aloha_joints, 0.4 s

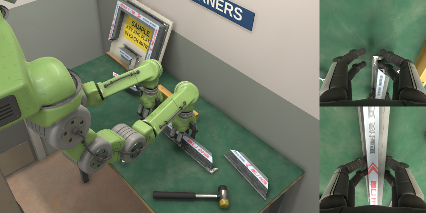R joints -10 20 24 53 139 120 149, 579 -106 23, 0 0 -100, 100 1 0, 14, tips 18 -14 146, 18 16 146, -18 16 146, -18 -15 146. L joints -16 15 27 58 44 -126 -119, 553 66 37, 0 0 -100, 100 2 0, 32, tips 18 24 146, 18 -24 147, -18 -24 147, -18 24 147. Torso joints 791. Base. Camera -118 -809 1119, 47 57 -68, 77 -63 0
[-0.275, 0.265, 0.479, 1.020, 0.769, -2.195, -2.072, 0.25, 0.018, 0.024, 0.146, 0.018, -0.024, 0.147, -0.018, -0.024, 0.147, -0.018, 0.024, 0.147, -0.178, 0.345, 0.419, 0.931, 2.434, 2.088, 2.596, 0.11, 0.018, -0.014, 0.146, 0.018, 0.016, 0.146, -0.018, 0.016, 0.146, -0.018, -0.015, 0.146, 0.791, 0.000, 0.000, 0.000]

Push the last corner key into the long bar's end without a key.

[-0.246, 0.282, 0.544, 1.000, 0.840, -2.300, -2.042, 0.25, 0.018, 0.024, 0.146, 0.018, -0.025, 0.146, -0.018, -0.025, 0.146, -0.018, 0.023, 0.146, -0.179, 0.354, 0.400, 0.919, 2.447, 2.064, 2.609, 0.00, 0.018, 0.012, 0.132, 0.019, -0.021, 0.125, -0.017, -0.021, 0.125, -0.018, 0.021, 0.125, 0.790, 0.000, 0.000, 0.000]
